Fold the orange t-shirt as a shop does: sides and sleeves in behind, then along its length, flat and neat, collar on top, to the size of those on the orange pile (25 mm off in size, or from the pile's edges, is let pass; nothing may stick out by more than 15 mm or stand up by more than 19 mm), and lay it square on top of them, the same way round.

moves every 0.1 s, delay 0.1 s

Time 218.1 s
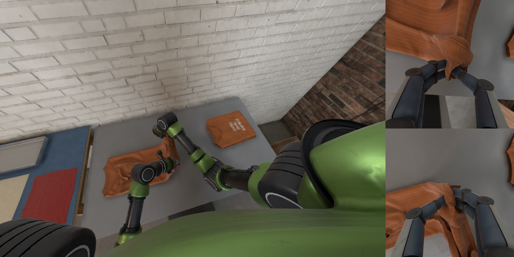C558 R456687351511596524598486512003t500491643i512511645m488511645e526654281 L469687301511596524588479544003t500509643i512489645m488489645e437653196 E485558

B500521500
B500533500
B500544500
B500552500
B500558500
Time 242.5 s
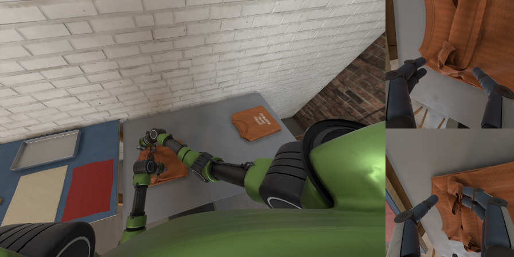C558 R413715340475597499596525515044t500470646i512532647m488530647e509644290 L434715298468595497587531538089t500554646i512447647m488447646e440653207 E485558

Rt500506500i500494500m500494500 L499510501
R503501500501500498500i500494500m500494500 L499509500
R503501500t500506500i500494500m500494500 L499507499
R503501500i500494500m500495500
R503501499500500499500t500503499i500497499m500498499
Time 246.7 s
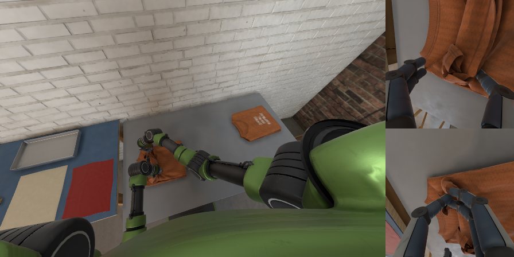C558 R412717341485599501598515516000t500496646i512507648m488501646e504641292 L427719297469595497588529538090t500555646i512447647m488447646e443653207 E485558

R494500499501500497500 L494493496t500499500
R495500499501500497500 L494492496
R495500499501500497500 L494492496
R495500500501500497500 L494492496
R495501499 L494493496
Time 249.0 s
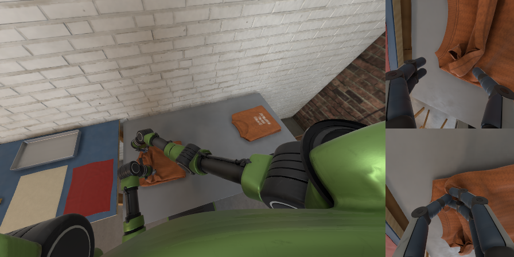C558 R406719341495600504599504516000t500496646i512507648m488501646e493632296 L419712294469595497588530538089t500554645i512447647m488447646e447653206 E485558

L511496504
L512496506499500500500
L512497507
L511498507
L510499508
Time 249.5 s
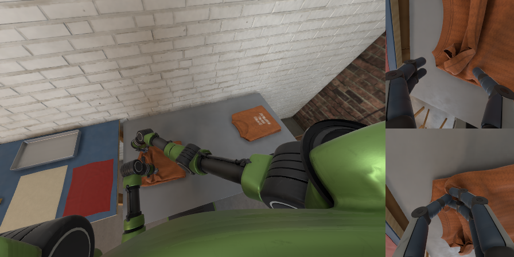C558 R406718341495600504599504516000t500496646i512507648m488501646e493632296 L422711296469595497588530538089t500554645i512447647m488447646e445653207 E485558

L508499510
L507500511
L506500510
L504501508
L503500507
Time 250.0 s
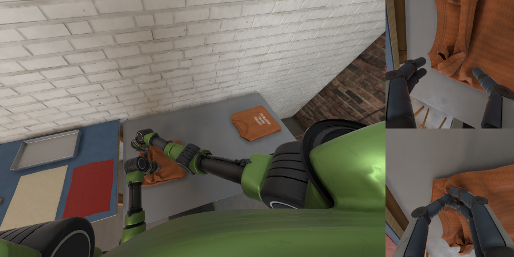C558 R406719341495600504599504516000t500496646i512507648m488501646e493632296 L425711300469595496588530538089t500554645i512447647m488447646e443654210 E485558

hold
hold
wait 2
L500500500
L498500502
L495501504
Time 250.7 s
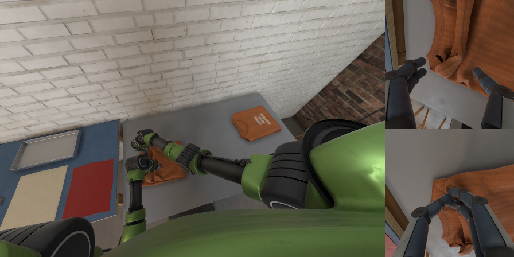C558 R406719341495600504599504516000t500496646i512507648m488501646e493632296 L426711302469595496588530538089t500554645i512447647m488447646e442654212 E485558

L493501505501500501500
L491501506
L489501505
L488500504
R501499500500501500500 L487500501
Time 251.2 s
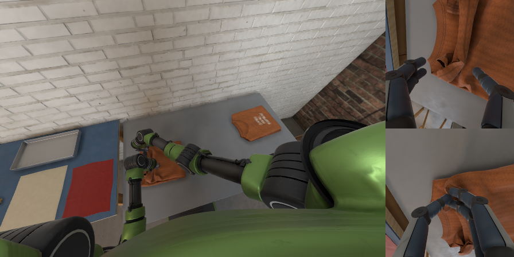C558 R406719341495600504599504516000t500496646i512507648m488501646e493632296 L422712304469595497587530538089t500554645i512447647m488447646e442655214 E485558

R500499500 L487500499
L487500497
L487500496
R500498499 L487500495
R499498500 L486500495
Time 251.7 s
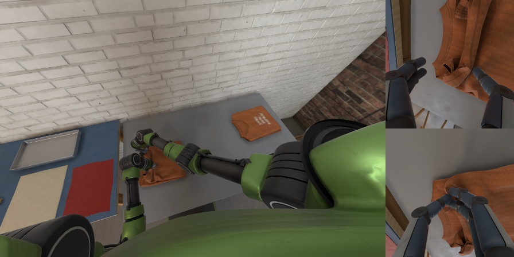C558 R406719341495600504599504515000t500496646i512507648m488501646e493632296 L417712304469595497587530538089t500554645i512447647m488447646e443655215 E485558

L486500495
R499499500 L486500496
R499499500501500501500 L487500495
L487500494
R499500499502500501500 L488501493
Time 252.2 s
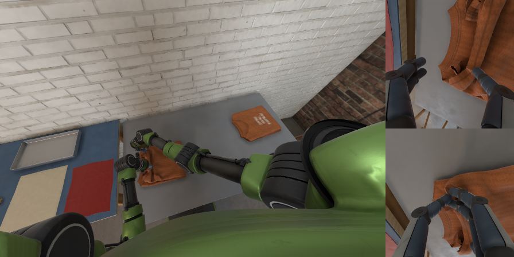C558 R405718341495600504599504515000t500496646i512507648m488501646e492631296 L411713302469595497587530538089t500554645i512447647m488447646e445655216 E485558

R499501499502500502500 L488502492
R499501500 L488503492
R499501500502500502500 L488503491
R498501500 L488503491
R498501500503500502500 L489504492
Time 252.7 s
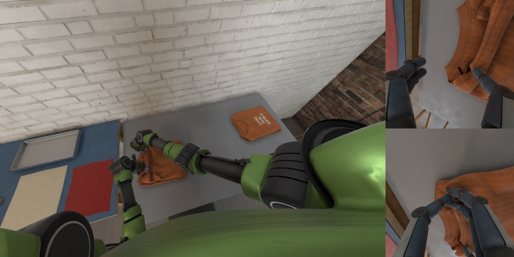C558 R404719341493600506599506515000t500496646i512507648m488501646e492631296 L406714299469595497587530538089t500554645i512447647m488447646e446655216 E485558

R498501500503500502500 L489504492
R498501500503500502500 L490504492
R498501500503500502500 L491503493
R499501500503500502500 L493502494
L495502496
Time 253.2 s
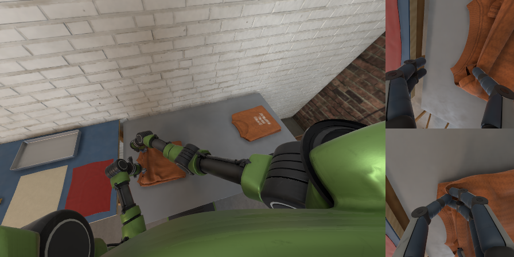C558 R403720342491599510599507516000t500496646i512507648m488501646e492632295 L401715297469595497587530538089t500554645i512447647m488447646e447655217 E485558

R500500500 L497501497
hold
hold
hold
hold
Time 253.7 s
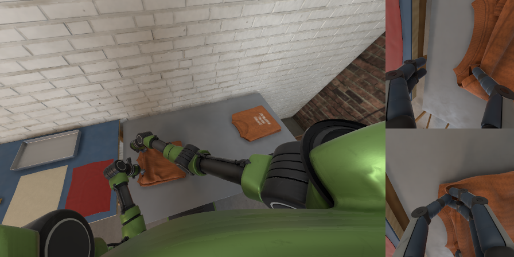C558 R402720342490599512598508516000t500496646i512507648m488501646e492632295 L400716296468595497587530538089t500554645i512447647m488447646e448655217 E485558

Rt500514493i500485493m500492496
R501499499t500507496i500491495m500497498
R501499499500500501500t500492499i500504498m500510500
Rt500488500i500508498m500514501
Rt500487500i500508499
Rt500492501m500508501
Rt500498500i500503500
Rt500497500i500503500m500504500
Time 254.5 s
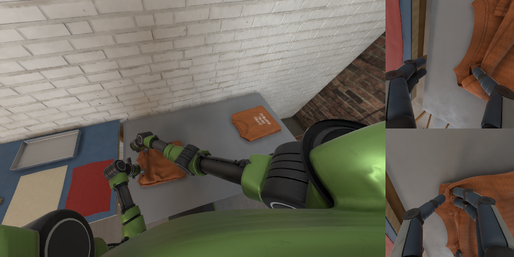C558 R402720342489599512598509516015t500483645i512515647m488514646e492632295 L400716296468595497587530538089t500554645i512447647m488447646e448655217 E485558

R501498499t500498500
Rt500496500i500504500m500505500
R501496499t500496500i500504500m500505500
R501495499t500496500i500504500
R501494499t500495500i500505500m500505500
R501493499i500504500m500504500
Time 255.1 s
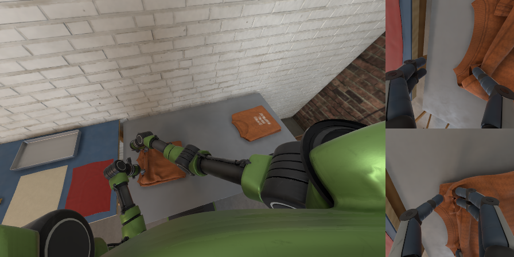C558 R402720342489599512598509516025t500478645i512520646m488520646e493633294 L400716296468595497587530538089t500554645i512447647m488447646e448655217 E485558

R501492499t500495500i500506500m500506500
R501492499
R501493499
hold
hold
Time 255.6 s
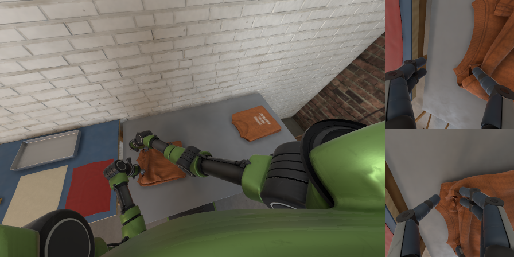C558 R402717342489599512598509516037t500473645i512526647m488527647e494634294 L400716296468595497587530538089t500554645i512447647m488447646e448655217 E485558

hold
hold
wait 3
R504496498502498499500t500491500i500508500m500508500 L501498499
R506493498504496499500t500484500i500516500m500516500 L500497499
R510488497506492498500t500485500 L499496499
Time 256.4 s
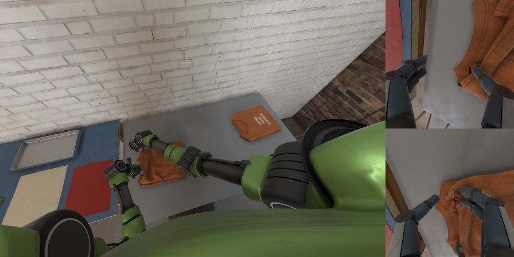C558 R402716342490599512598508517044t500469646i512530647m488530647e494634293 L400716296468595497587530538089t500554645i512447647m488447646e448655217 E485558

R514484496509488497500 L499495499
R517479495511485495500 L498494499
R520478494513482494500 L498494499
R521479494514481494500 L498494498
R521483493514480494500 L498495498
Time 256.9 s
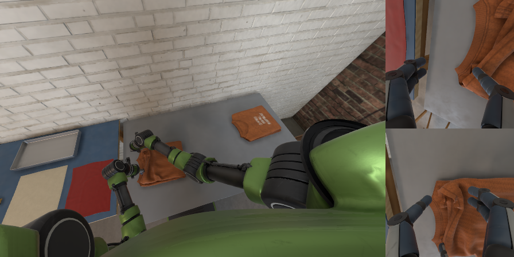C558 R408710340491597524594500535069t500456645i512542647m488543647e501640288 L399714295468595497587530538089t500554645i512447647m488447646e448655217 E485558

R520487493513480494500 L498497498
R519491493512479494500 L498498499
R519494493511478494500 L498499499
R519496493511478494500 L498499499
R518497493510478494500 L498499499
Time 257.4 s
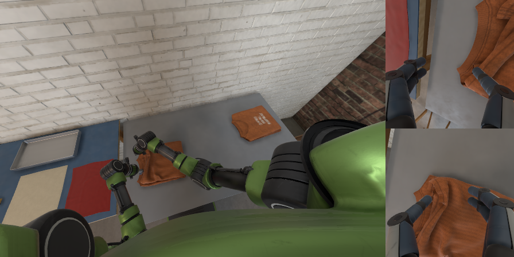C558 R415705338490592537580485558069t500456645i512543647m488543647e508646283 L398714295469595497587530538089t500554645i512447647m488447646e448655218 E485558

R518497493510478494500 L498499499
R518497493510478494500 L498499499
R518498492510478494500 L498500499
R518498492510478494500 L498500499
R518498492511478494500 L498500500
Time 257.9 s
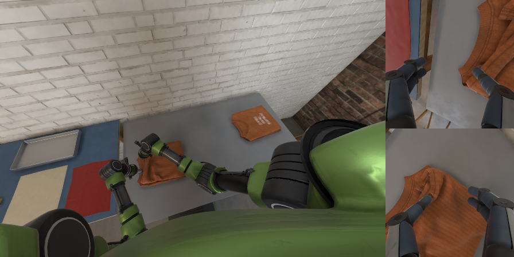C558 R422705336484587546558470576069t500456645i512543647m488543647e514649279 L396714295468595497587530538089t500554645i512447647m488447646e448655218 E485558

R518498492511478494500 L498500500
R517498492511478494500 L498500500
R517499492510478493500 L498500499
R517499492510478493500 L498500499
R517499492510478493500 L498500500
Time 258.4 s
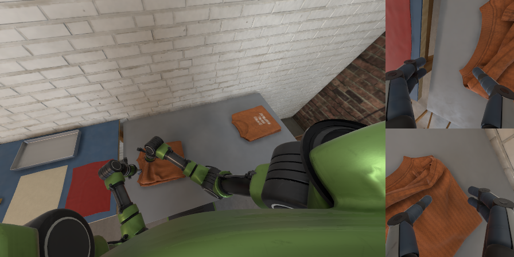C558 R428704333476582553530455584069t500456645i512543647m488543647e520652275 L395714295468595497587530538089t500554645i512447647m488447646e447655219 E485558

R516499491510478494500 L498500500
R516499491511478494500
R516499490511478494500 L499500499
R516500490510478493500 L499500499
R516500490509478493500 L499500500
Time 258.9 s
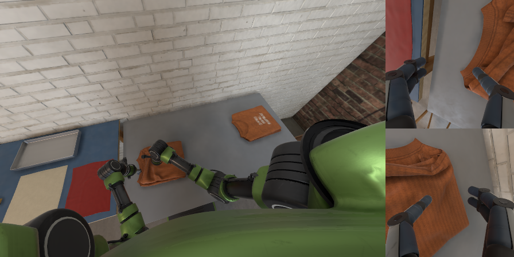C558 R434704330466576555501442581069t500456645i512543647m488543647e527654271 L394714295468595497587530538089t500554645i512447647m488447646e447655220 E485558

R515500490507478491500 L499500500
R515500489505478489500 L499500500
R515500489504478488500 L499501500
R514501489503478487500 L498501500
R514502488503479487500 L498501500
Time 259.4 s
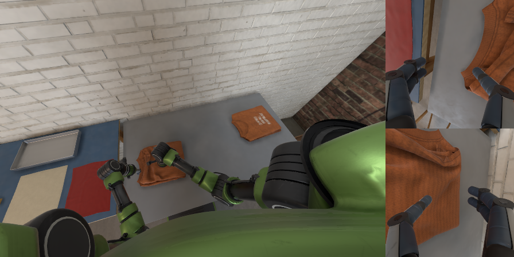C558 R439704326460577550469437571069t500456645i512543647m488543647e531655268 L393715295468595497587530538089t500554645i512447647m488447646e447656220 E485558

R514502488503479487500 L499501500
R514503487503479487500 L499502500
R514503487503478487500 L499502500
R514504486503478487500 L499503500
R514504486503478487500 L499503500
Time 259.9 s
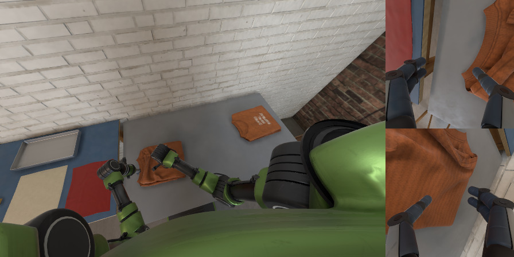C558 R444705322460582542440442555069t500456645i512543647m488543647e532655268 L393715296468595497587530538089t500554645i512447647m488447646e446656221 E485558

R514504486503479487500 L499503501
R513504485503479487500 L499503501
R513504485503479487500 L500503501
R512505485503479487500 L500503500
R513505485502478489500 L500503500500501499500
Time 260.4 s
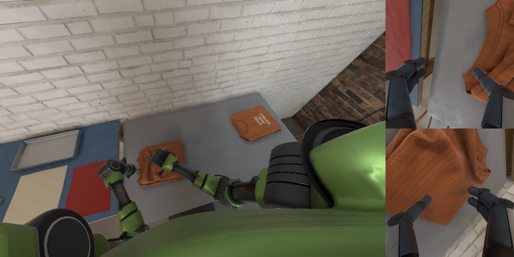C558 R449707316464587534418453532069t500456645i512543647m488543647e533656266 L392717296468595497587530538089t500554645i512447647m488447646e446656222 E485558

R512506484501477490500 L500504500
R513507484499477493500 L501505500
R513508484497476495500 L501506500500500500500
R513510483496476496500 L501506500
R512511483496476497500 L501507500
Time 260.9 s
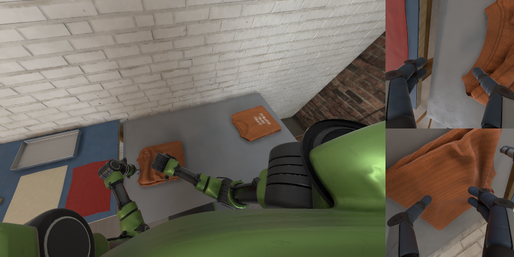C558 R454710310465591523407463504069t500456645i512543647m488543647e536656264 L392719296469595497588530537089t500554645i512447647m488447646e446656222 E485558

R511511484496477497500 L501507500
R510510485496479498500 L501507500
R508508487497483498500 L500506500
R506506490498488499500 L501504500
R504503494499492499500
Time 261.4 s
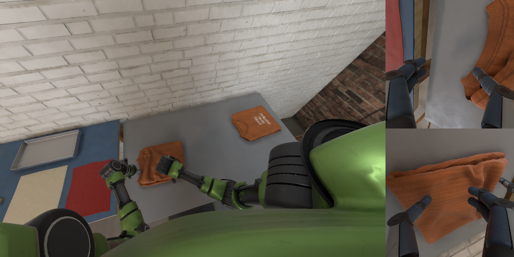C558 R458714304464593507408466480069t500456645i512543647m488543647e541657262 L392722297469595497588530538089t500554645i512447647m488447646e445656223 E485558

hold
R502501498
L500500499
hold
hold
hold
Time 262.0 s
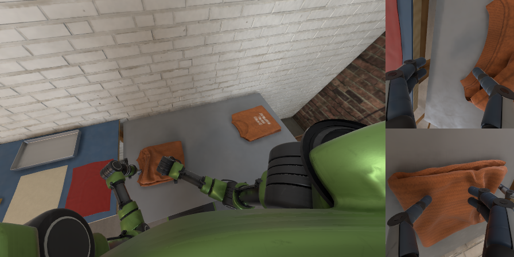C558 R458715303464593505409466475069t500456645i512543647m488543647e542657262 L392723297469595497588530538089t500554645i512447647m488447646e445656223 E485558

hold
L501500499
L501501499
L501502499
L501503499
L501503499
L501503500
L501503499
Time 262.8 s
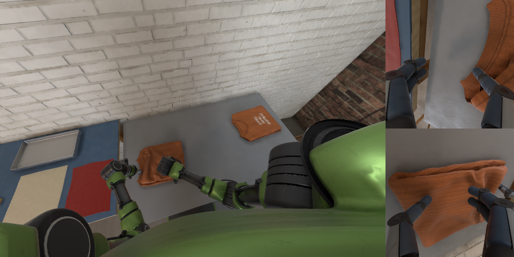C558 R458715303464593505409466475069t500456645i512543647m488543647e542657262 L392724297469595497588530538089t500554645i512447647m488447646e445656223 E485558

hold
L501502499
L500502499
hold
L500502499t500501500
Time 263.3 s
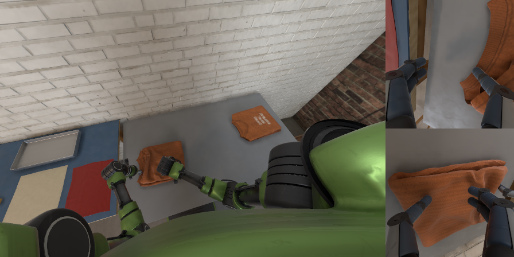C558 R458715303464593505409466475069t500456645i512543647m488543647e542657262 L392725297469595497588530538089t500554645i512447647m488447646e445656223 E485558

L501502499500499501500
L500499499500500500500
hold
hold
L501499500500500501500
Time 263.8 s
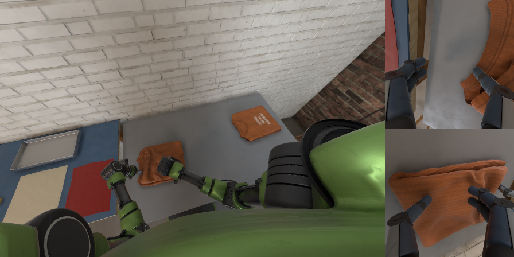C558 R464712297464593505409466475069t500456645i512543647m488543647e547654256 L397722290470595497588529538090t500554645i512447647m488447646e451653217 E485558

hold
L501500499
hold
R501500499
R501501499
R501503499
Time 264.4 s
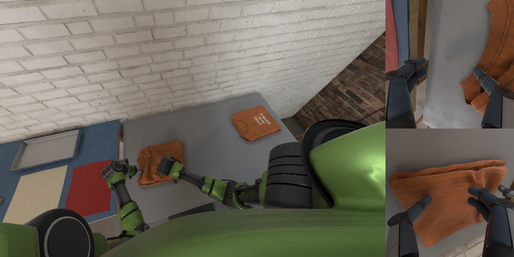C558 R458715303464593505409466475069t500456645i512543647m488543647e542657262 L392725297469595498588530538090t500554645i512447647m488447646e445656223 E485558

R501505499
R501507498
R501508498
R501508498
R501508498
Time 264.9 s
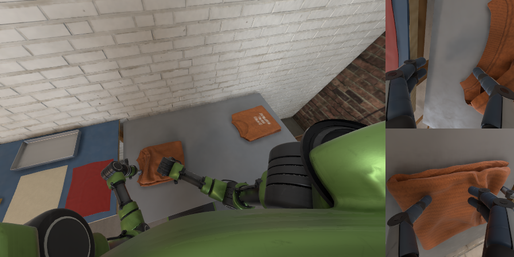C558 R458718303464593505409466475069t500456645i512543647m488543647e542657262 L392725297469595498588529538090t500554645i512447647m488447646e445656223 E485558

R501508498
R502507498
R502506498
hold
R501502499
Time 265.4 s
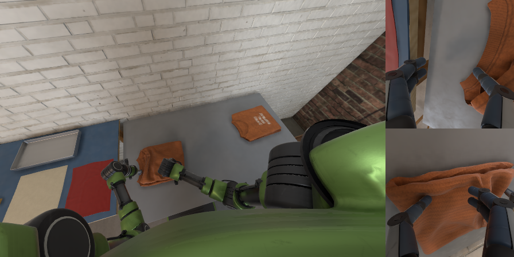C558 R459720302464593505409466475069t500456645i512543647m488543647e542657262 L392725297469595498588529538090t500554645i512447647m488447646e445656223 E485558

hold
hold
R500500499
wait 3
R502499500
R503499500
R504500500499500501500
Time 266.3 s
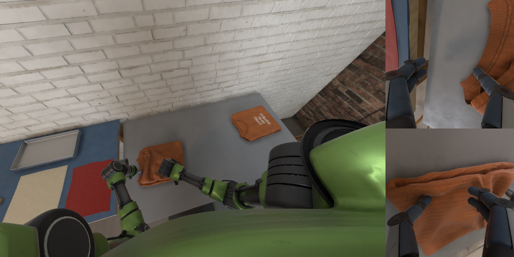C558 R459721302464593505409466475069t500456645i512543647m488543647e542657262 L392725297469595498588529538090t500554645i512447647m488447646e445656223 E485558

R505500500
R507500501
R508499501
R509499501
R509499501
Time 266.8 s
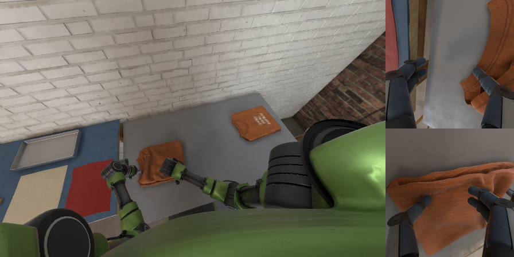C558 R460721303463593504409465476069t500456645i512543647m488543647e544657261 L392725297469595498588529538090t500554645i512447647m488447646e445656223 E485558

R509499501
R508499501
R508500501
R508500501
R508500501
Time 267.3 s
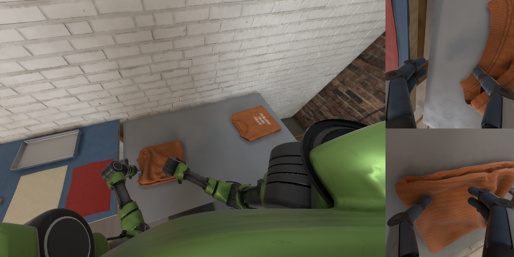C558 R464721303463593504409465475069t500456645i512543647m488543647e546657260 L392725297469595498588529538090t500554645i512447647m488447646e445656223 E485558

R507499501
R506499501
R505499500
hold
hold
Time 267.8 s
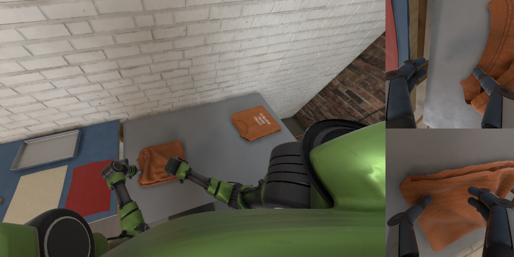C558 R466721304463593504409465475069t500456645i512543647m488543647e548657259 L392725297469595498588529538090t500554645i512447647m488447646e445656223 E485558

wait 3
R501500500
R502500500
R504500500
R505500500
R507500501
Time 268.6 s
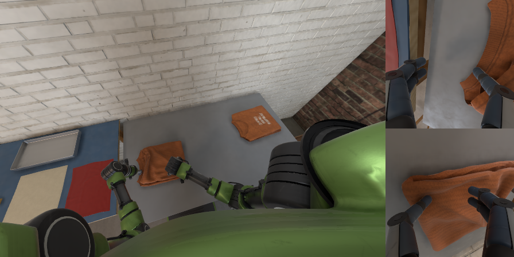C558 R467721304463593504409465475069t500456645i512543647m488543647e548657259 L392725297469595498588529538090t500554645i512447647m488447646e445656223 E485558

R507500501500501500500
R508500501
R508500501
R508501501
R507501501
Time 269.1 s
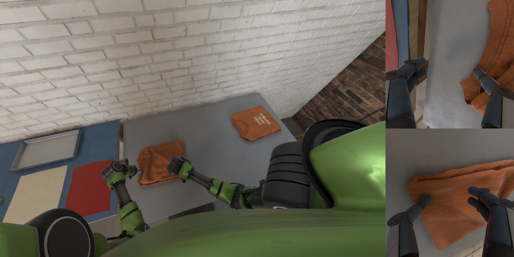C558 R469721305463593504409465476069t500456645i512543647m488543647e550656258 L392725297469595498588529538090t500554645i512447647m488447646e445656223 E485558

R506500500
R504500500t500499500
hold
Lt500500501
hold
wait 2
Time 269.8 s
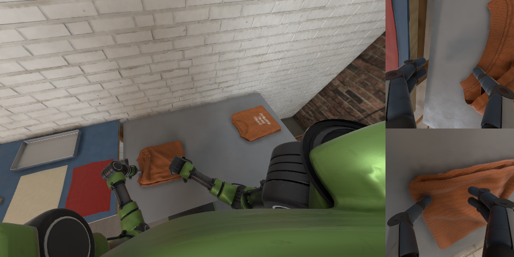C558 R471721305463593504409465476069t500456645i512543647m488543647e551656257 L392725297469595498588529538090t500554646i512447647m488447646e445656223 E485558

hold
R501495499 L500495499t500500499
R501491500501500500500 L499490499
R501484500t500498500 L499482499499499501500
R501480500t500499500 L499475500
R502478502 L499472501500500501500
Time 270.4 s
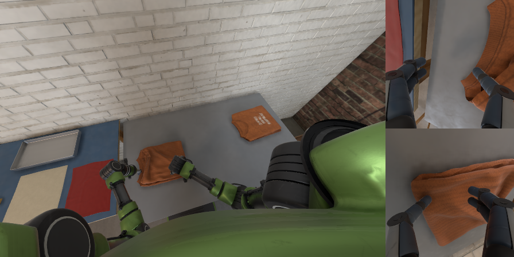C558 R471718305463593505409466476070t500455645i512543647m488543647e551656257 L391721297469595497588530538090t500554645i512447647m488447646e445656223 E485558

R503480504501500501500t500501500 L500473502501501501500
R504484511501500504500 L503475505503502501500
R504487519501500506500 L506478509504502501500
R505490528501501507500 L509480514505503502500
R505492535501501507500 L512482518505503502500
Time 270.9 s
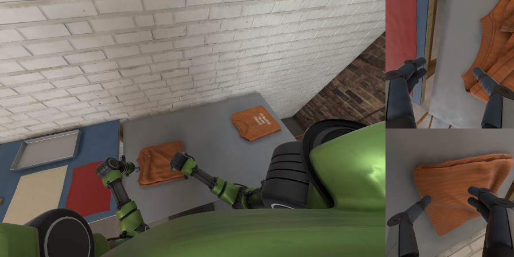C558 R472712309460591506411462476070t500456645i512543647m488543647e552656256 L392712299468595500588530537090t500554645i512447647m488447646e445656223 E485558

R505493541501501508500 L514485521506503502500
R504495544501501508500 L516487523506503501500
R504496545501501508500 L516490524506504501500
R504497544501501507500 L517493524505504501500
R503498541501501505500 L517496524504503501500
